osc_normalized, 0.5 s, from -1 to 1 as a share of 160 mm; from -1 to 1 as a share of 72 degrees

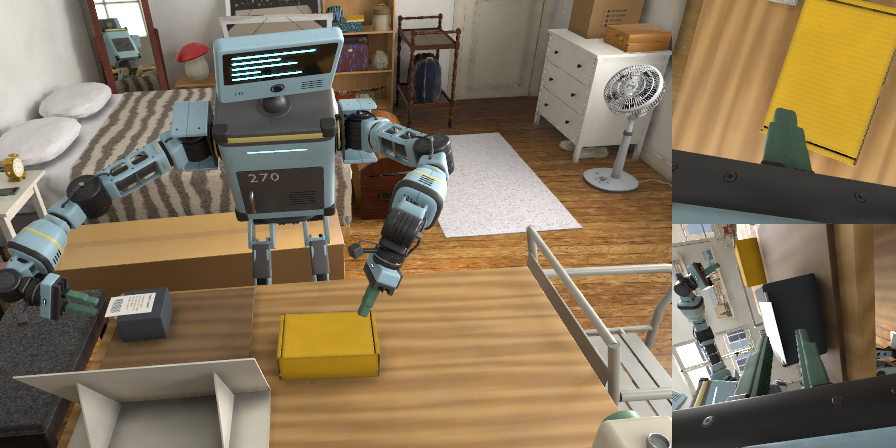R 501 -487 889, 13 94 -31, 1 -31 -95, 25. L 682 187 970, 24 -42 -87, -97 -7 -23, 0. Base. Camera 1569 80 1767, -84 5 -54, 8 100 -3

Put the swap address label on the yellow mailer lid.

[-0.006, 0.206, -0.006, 0.000, 0.000, 0.000, 0.55, 0.000, 0.000, 0.000, 0.000, 0.000, 0.000, 1.00, 0.000, 0.000, 0.000]
